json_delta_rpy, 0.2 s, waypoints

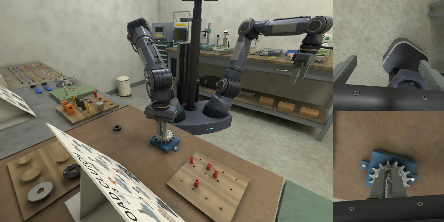R 389 -249 75, 0 0 -100, -47 -88 0, 10. L 272 420 221, 0 0 -100, 48 -88 0, 110. Base. Camera 893 -303 464, -86 13 -49, 15 99 -1

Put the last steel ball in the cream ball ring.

{"right": {"position": {"x": -0.2, "y": 0.2, "z": -4.7}, "grip": 0.07}, "left": {"position": {"x": -0.1, "y": -0.1, "z": 0.1}}}
